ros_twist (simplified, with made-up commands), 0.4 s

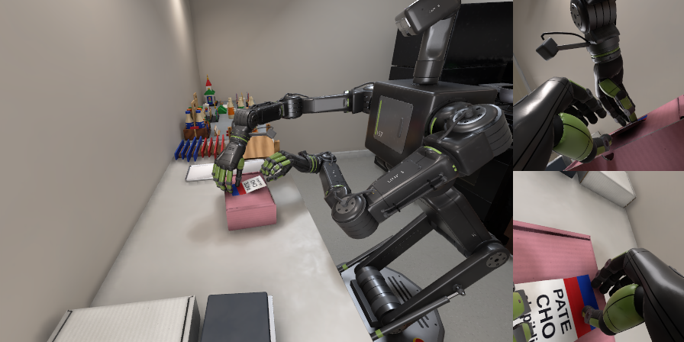R 596 4 927, 8 -1 -100, 54 84 4, 27, tips 18 26 124, 21 68 126, 4 68 125, -12 69 122, -28 71 109. L 481 -20 946, 84 26 -47, -45 -15 -88, 23, tips 14 -29 124, 21 -66 126, 4 -66 125, -12 -66 121, -28 -69 109. Base. Camera 554 697 1312, -5 -90 -44, -100 8 -5

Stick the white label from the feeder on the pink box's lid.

right_twist: {linear: {x: -0.001, y: 0.000, z: -0.001}, angular: {x: -0.01, y: 0.00, z: 0.00}}
right_gripper: {position: 0.025}
right_thumb: {thumb_x: -0.006, thumb_y: 0.002, thumb_z: -0.001}
right_index: {index_x: 0.000, index_y: 0.000, index_z: 0.000}
right_middle: {middle_x: 0.000, middle_y: 0.000, middle_z: 0.000}
right_ring: {ring_x: 0.000, ring_y: 0.000, ring_z: 0.000}
right_little: {little_x: 0.000, little_y: 0.000, little_z: 0.000}
left_twist: {linear: {x: -0.069, y: 0.002, z: -0.015}, angular: {x: -0.03, y: 0.20, z: -0.55}}
left_gripper: {position: 0.024}
left_thumb: {thumb_x: 0.002, thumb_y: 0.003, thumb_z: 0.000}
left_index: {index_x: 0.000, index_y: 0.000, index_z: 0.000}
left_middle: {middle_x: 0.000, middle_y: 0.000, middle_z: 0.000}
left_ring: {ring_x: 0.000, ring_y: 0.000, ring_z: 0.000}
left_little: {little_x: 0.000, little_y: 0.000, little_z: 0.000}
cmd_vel: {linear: {x: 0.000, y: 0.000}, angular: {z: 0.000}}
